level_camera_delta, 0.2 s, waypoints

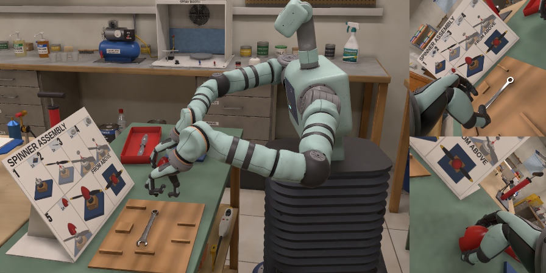R -149 653 1377, 0 100 0, -98 0 19, 49, tips 13 7 104, 20 68 105, 5 68 105. L -117 574 1026, -1 100 0, 99 1 -15, 14, tips 14 -21 91, 14 -58 92, 5 -36 62. Base. Camera 683, 0 36 93, 100 1 0

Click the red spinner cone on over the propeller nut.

R502469504500500500485t500512499i499494499m500494499 L500500500500500500501t500500500i500500500m500500500 B500500500
